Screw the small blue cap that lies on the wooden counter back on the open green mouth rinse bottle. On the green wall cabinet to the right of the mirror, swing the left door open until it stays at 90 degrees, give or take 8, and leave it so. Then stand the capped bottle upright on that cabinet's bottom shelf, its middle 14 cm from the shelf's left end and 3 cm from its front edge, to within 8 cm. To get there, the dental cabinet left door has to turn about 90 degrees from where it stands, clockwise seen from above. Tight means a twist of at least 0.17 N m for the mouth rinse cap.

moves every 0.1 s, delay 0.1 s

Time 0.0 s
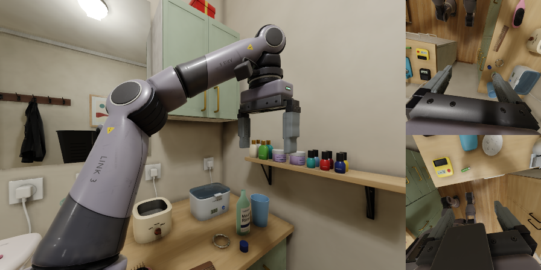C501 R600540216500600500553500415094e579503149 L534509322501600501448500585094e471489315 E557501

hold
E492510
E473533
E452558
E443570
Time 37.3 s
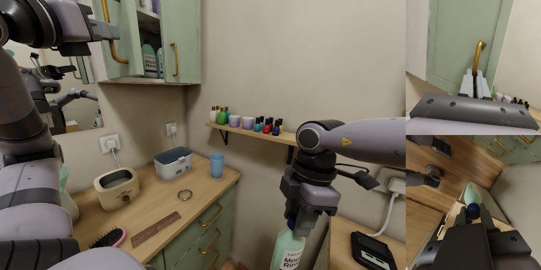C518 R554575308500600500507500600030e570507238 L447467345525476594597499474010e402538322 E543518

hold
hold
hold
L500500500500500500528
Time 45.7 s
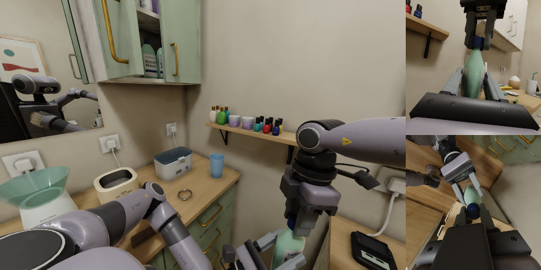C518 R554575308500600500507500600030e570507238 L556588308586453522525500403050e458581335 E543518

hold
L500500499500500500493
hold
hold
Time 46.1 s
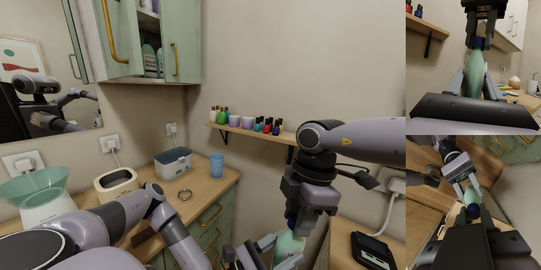C518 R554575308500600500507500600030e570507238 L556588308586453522525500403044e458581335 E543518

L500500500500500500504
hold
hold
hold
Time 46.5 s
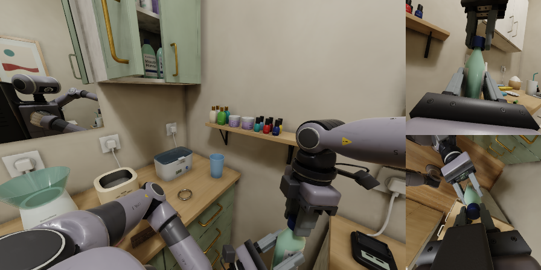C518 R554575308500600500507500600030e570507239 L556588308586453522525499403044e458581335 E543518

hold
hold
hold
hold
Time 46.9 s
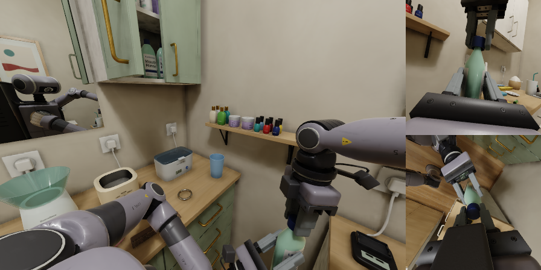C518 R554575308500600500507500600030e570507239 L556588308586453522525499403044e458581335 E543518

L500500499
hold
hold
R500499500500500500526
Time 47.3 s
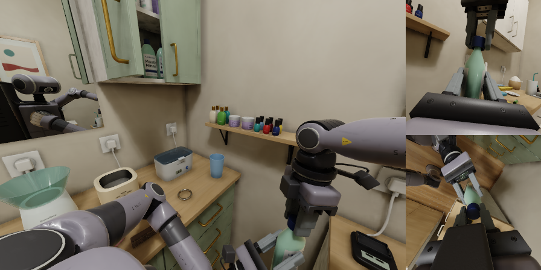C518 R554575308500600500507500600030e570507239 L556588308586453522525499403044e458581335 E543518

hold
hold
hold
R500500500
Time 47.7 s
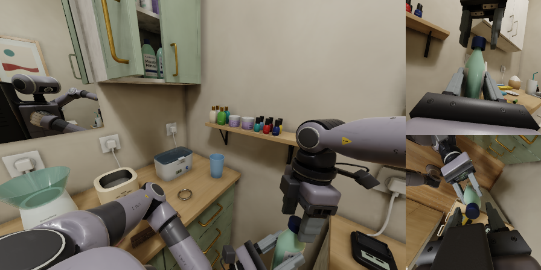C518 R554575308500600500507500600056e570507239 L556589308586454522525500403044e458581335 E543518

hold
R500492500
R500477500e503498497
R500465500e501495496 L497497504501497500500
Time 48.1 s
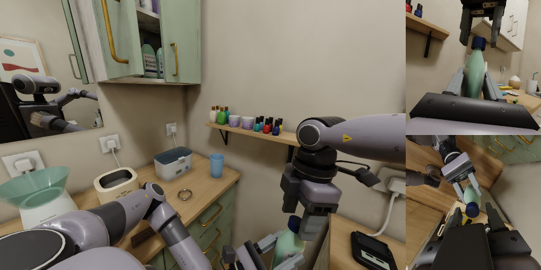C518 R554570308500600500507500600056e570506238 L556588308586454522525500403044e458581335 E543518

R500461499 L492493511501492500500
R499470499 L486491519500487500500
R499485500 L481491525500481500500
R500497500 L477494530500477500500
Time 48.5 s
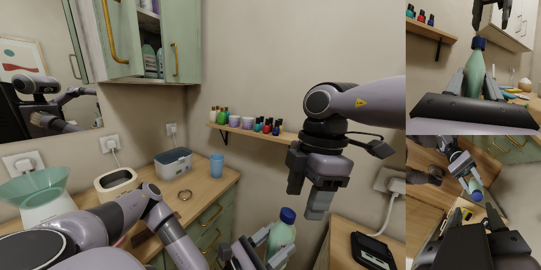C518 R554559308500600500507500600056e569504237 L551586315581454537542500409044e454582335 E543518

L475498532501476499500e493506497
L474498534501475499500e495505497
L473493535500475500500e494503498
L470485535500475500500e491498501
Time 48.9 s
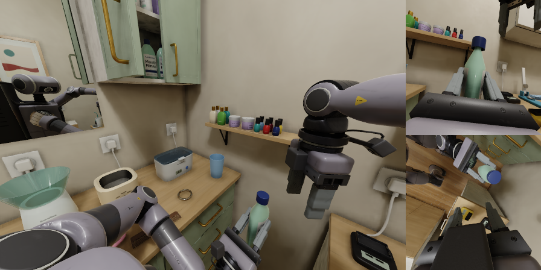C518 R554559308500600500507500600056e569504237 L540584330562454563571500430044e451584333 E543518

L469476535501477500500e488494503
L469467534501478500500e483494501
L470460531500480499500e481493502
L470456528500482499500e481493501
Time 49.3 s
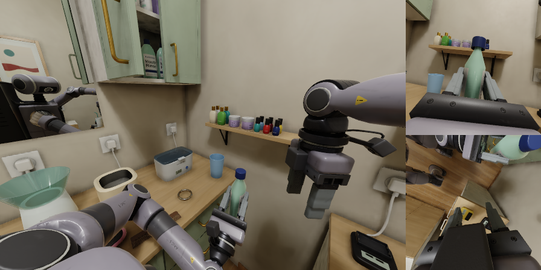C518 R554559308500600500507500600056e569504237 L527572344539454580590500456044e444581334 E543518

L472453526501484500500
L474451525501486500500
L475450523501487499500
L475450522500487500500
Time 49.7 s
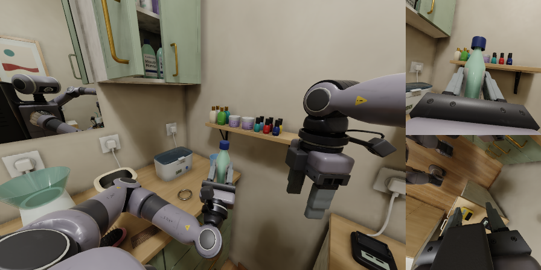C518 R554558308500600500507500600056e569504237 L515551354521453586597500477044e438574336 E543518

L475449521500487500500
L476448520501488500500
L477448519501488500500e494474506
L477447518501488500500
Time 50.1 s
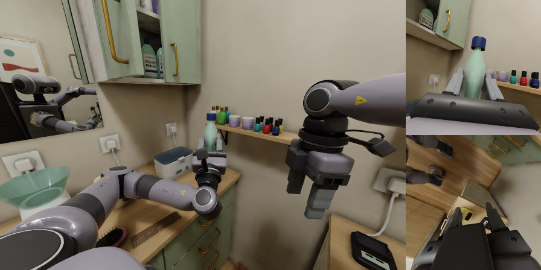C518 R554558308500600500507500600056e569504237 L505530363505454588600500495044e435564339 E543518

L476446518500488500500
L476447518500488500500
L477447517501488500500
L477446517501488500500
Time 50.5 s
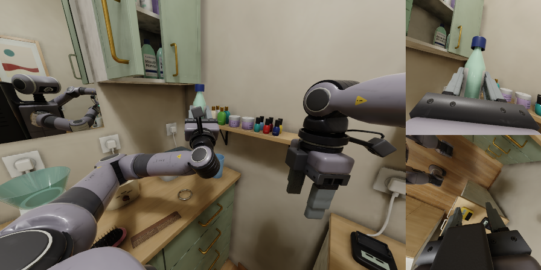C518 R554558308500600500507500600056e569504237 L495508371489454588599500513044e435556340 E543518

L476446516501487500500
L476447516501486500500
L476448516501485500500
L475448516501484500500e512476502
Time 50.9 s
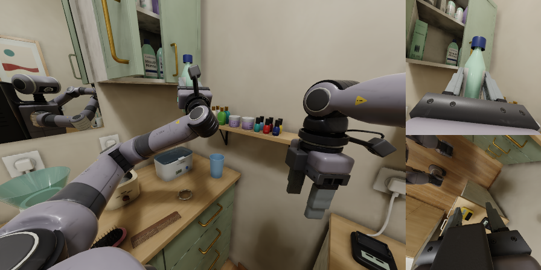C518 R554558308500600500507500600056e569504237 L484486378471453584594500533044e439547342 E543518

L473449516501482501500
L473451517500481501500
L473455518500480500500
L476461516501482500500
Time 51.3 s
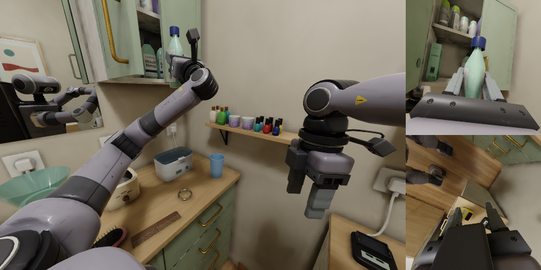C518 R554558308500600500507500600056e569504237 L473465385449454573582500558044e446537342 E543518

L481469513501485501500
L488480508501490501500
L495491503
hold
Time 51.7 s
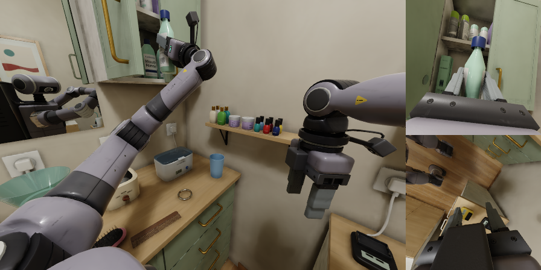C518 R554558308500600500507500600056e569504237 L467456389438453563572500570044e450532341 E543518

hold
L492499507
L483498515
L473497523
